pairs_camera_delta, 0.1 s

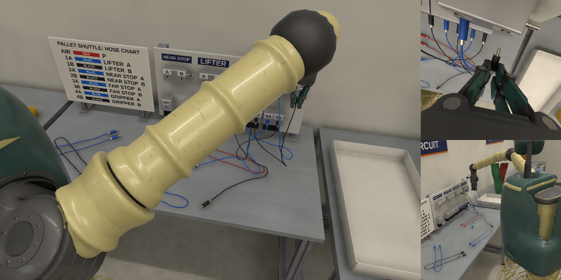R 315 -144 1114, -3 75 66, 98 14 -12, 12. Base. Camera 1665, 3 -76 -65

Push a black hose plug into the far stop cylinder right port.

position x=+0 y=+0 z=+0 grip=-12 | base forward=+0 left=+0 turn_left=+0.0
